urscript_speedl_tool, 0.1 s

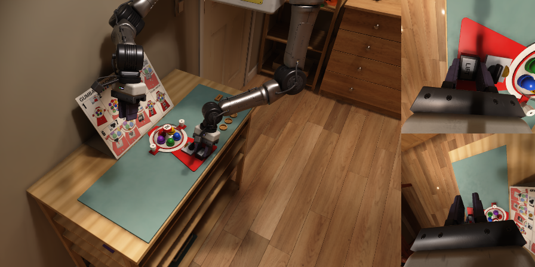R -220 623 734, -10 92 -38, -82 14 56, 20. L 11 955 895, -21 94 -28, -81 -1 59, 35. Base. Camera 999, 0 69 72, 100 0 0

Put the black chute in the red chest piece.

speedl(in_tool([0.000, 0.000, 0.000, 0.00, 0.00, 0.00]), a=5) # right
rq_move(201) # right
speedl(in_tool([-0.009, -0.002, 0.013, 0.00, 0.00, 0.00]), a=5) # left
rq_move(172) # left
set_base([0.000, 0.000, 0.00])
